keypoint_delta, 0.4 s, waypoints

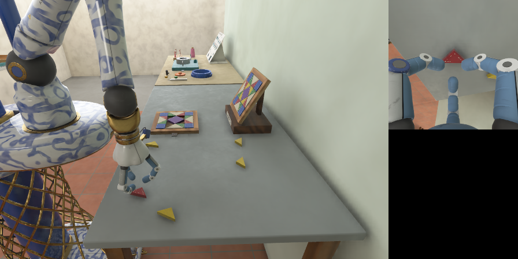R -170 428 456, 0 100 0, 70 0 -71, 30, tips 0 -24 132, 20 11 132, -20 11 133. Base. Camera 470, -1 49 87, 100 1 0

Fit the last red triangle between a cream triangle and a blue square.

R501538501501499500500499499t500500500i500500500m500500500 B500500500
